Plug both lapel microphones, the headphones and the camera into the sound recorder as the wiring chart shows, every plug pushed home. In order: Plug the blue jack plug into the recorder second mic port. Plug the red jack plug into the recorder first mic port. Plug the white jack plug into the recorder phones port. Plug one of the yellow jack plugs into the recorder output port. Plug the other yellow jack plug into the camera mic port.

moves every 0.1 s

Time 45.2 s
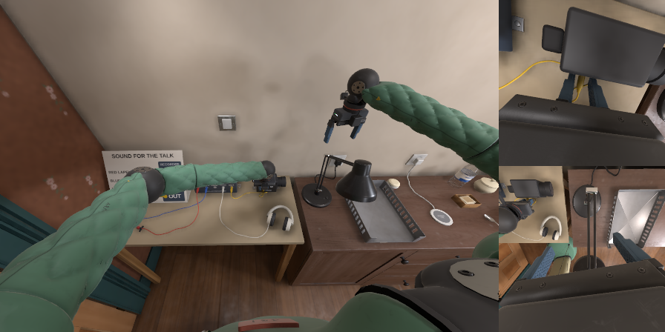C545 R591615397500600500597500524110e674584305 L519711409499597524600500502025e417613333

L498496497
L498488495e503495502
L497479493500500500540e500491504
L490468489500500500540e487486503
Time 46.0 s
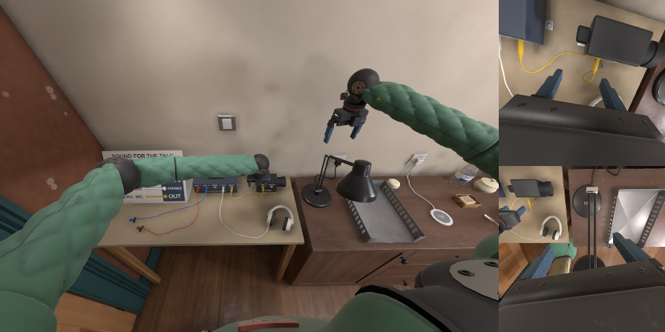C545 R591615396500600500597500524110e674584305 L509692401499597525600500501070e399602333

L465465479e465483493
L468468481e468484492
L472473482e474487493
L479479486e482490495
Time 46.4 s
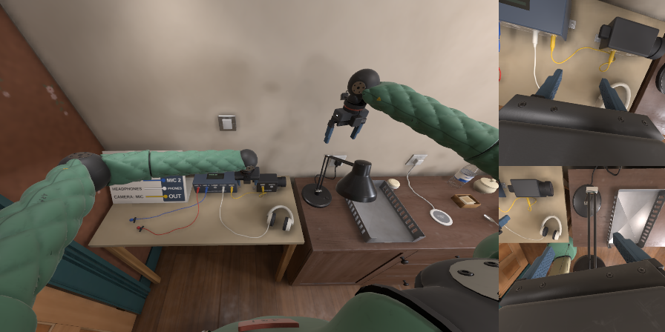C545 R591615396500600500597500524110e675584305 L496679393500597525600500501070e384595330

L485485490e489493497
L492491495
hold
hold
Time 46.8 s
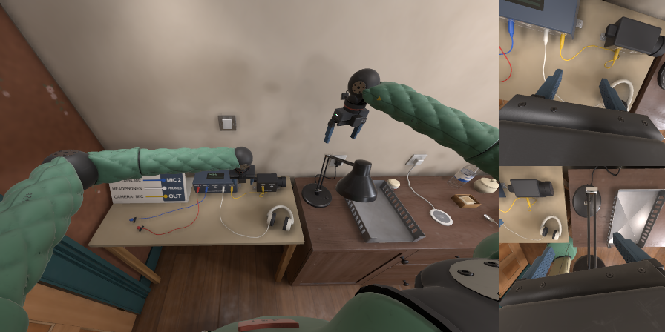C545 R592614397500600500597500524110e675584305 L493675391499597524600500501070e380592328

hold
hold
hold
hold
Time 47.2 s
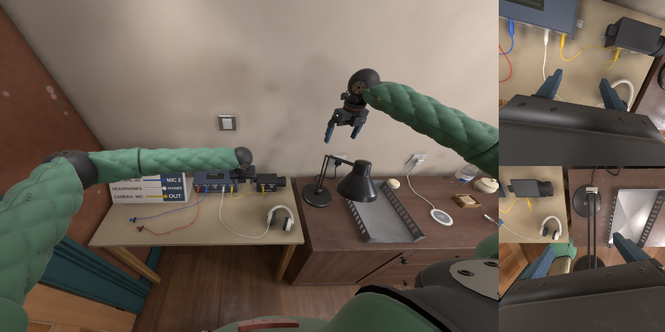C545 R591614396500600500597500524110e675584304 L493676391499597524600500501070e379592328

hold
hold
hold
hold
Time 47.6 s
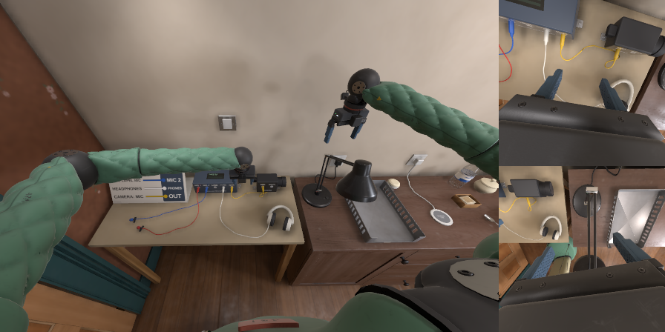C545 R591614396500600500597500524110e675584305 L493676391499597524600500501070e380592328

done
